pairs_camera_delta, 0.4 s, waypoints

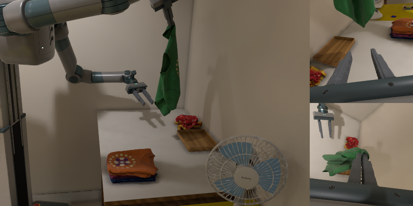R 77 -397 1471, 24 54 80, 88 -47 6, 3. L -44 -3 1793, 52 65 -56, -81 14 -58, 50. Base. Camera 1539, 5 -95 -32

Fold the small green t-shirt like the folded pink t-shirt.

R: position x=-2 y=+2 z=+1 rotation rx=-5.3 ry=-9.0 rz=-14.0 grip=-3 | L: position x=+0 y=+0 z=+0
